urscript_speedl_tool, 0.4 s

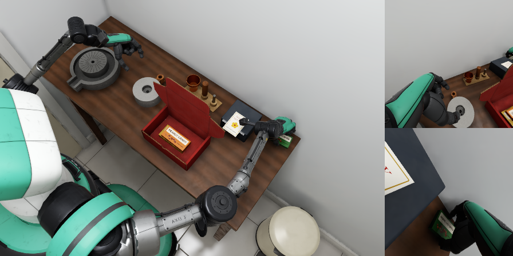R 349 1042 474, 32 93 -19, 53 -1 85, 33, tips 15 13 124, 15 78 125, 7 43 74, -10 40 66, -22 39 60. L -212 840 682, 33 91 -27, -63 0 -77, 39, tips 15 -9 125, 15 -84 126, 6 -43 74, -10 -40 66, -21 -39 59. Base. Camera 1882, 0 90 44, 100 0 0

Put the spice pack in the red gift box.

speedl(in_tool([-0.011, -0.011, -0.036, 0.00, 0.00, -0.01]), a=5) # right
rq_move(214) # right
set_thumb([0.001, 0.038, -0.006]) # right
set_index([0.005, -0.040, -0.008]) # right
set_middle([0.000, 0.000, -0.011]) # right
set_ring([0.000, 0.000, -0.011]) # right
set_little([0.002, 0.000, -0.012]) # right
speedl(in_tool([0.000, 0.000, 0.000, 0.00, 0.00, 0.00]), a=5) # left
rq_move(149) # left
set_thumb([0.000, 0.000, 0.000]) # left
set_index([0.000, 0.000, 0.000]) # left
set_middle([0.000, 0.000, 0.000]) # left
set_ring([0.000, 0.000, 0.000]) # left
set_little([0.000, 0.000, 0.000]) # left
set_base([0.000, 0.000, 0.000])
